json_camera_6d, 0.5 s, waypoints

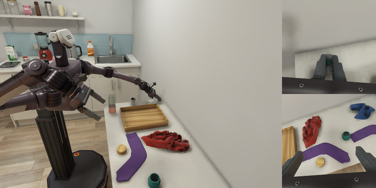R -183 66 689, 71 58 41, 3 55 -83, 110. L 183 47 1509, 77 58 27, -5 47 -88, 12. Base. Camera 794, 5 -88 -47
{"right": {"position": [-0.183, 0.066, 0.689], "rotation": [0.707, -0.602, -0.372, 0.030, 0.550, -0.834], "gripper": 0.110}, "left": {"position": [0.183, 0.047, 1.509], "rotation": [0.640, -0.665, -0.385, -0.045, 0.468, -0.883], "gripper": 0.012}, "base": [0.000, 0.000, 0.000]}

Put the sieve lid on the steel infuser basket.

{"right": {"position": [-0.183, 0.066, 0.689], "rotation": [0.706, -0.602, -0.372, 0.030, 0.550, -0.835], "gripper": 0.110}, "left": {"position": [0.096, 0.004, 1.475], "rotation": [0.640, -0.665, -0.384, -0.042, 0.468, -0.882], "gripper": 0.000}, "base": [0.000, 0.000, -0.001]}
